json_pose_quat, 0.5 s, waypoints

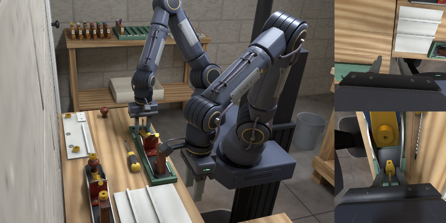R 352 -130 892, 0 0 -100, 100 1 0, 34. L 352 404 1029, 0 0 -100, 0 -100 0, 47. Base. Camera 651 1018 1612, -29 -83 -47, -95 30 6
{"right": {"position": [0.352, -0.130, 0.892], "rotation": [0.001, 0.705, 0.709, -0.002], "gripper": 0.034}, "left": {"position": [0.352, 0.404, 1.029], "rotation": [0.002, 1.000, 0.001, 0.001], "gripper": 0.047}, "base": [0.000, 0.000, 0.000]}

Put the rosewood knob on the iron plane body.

{"right": {"position": [0.360, -0.143, 0.970], "gripper": 0.035}, "left": {"position": [0.351, 0.404, 1.030], "rotation": [0.002, 1.000, 0.000, 0.002]}}
